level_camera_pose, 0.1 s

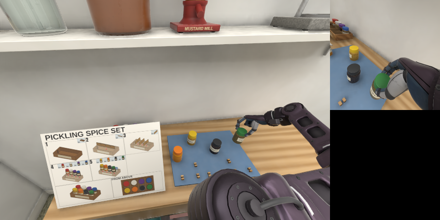R 372 459 415, -31 94 -13, -37 1 93, 36, tips 13 15 104, 20 63 105, 5 64 105, -8 34 50, -18 33 45. Base. Head -50 38. Camera 604, 0 62 78, 100 0 0
R593615354469594487463501593036t500500500i500500500m500500500r500500500l500500500 B500500500 E500500

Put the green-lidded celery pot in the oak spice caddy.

R586605355469594485459501591021t501516497i499491499m500492498r500501498l500501498
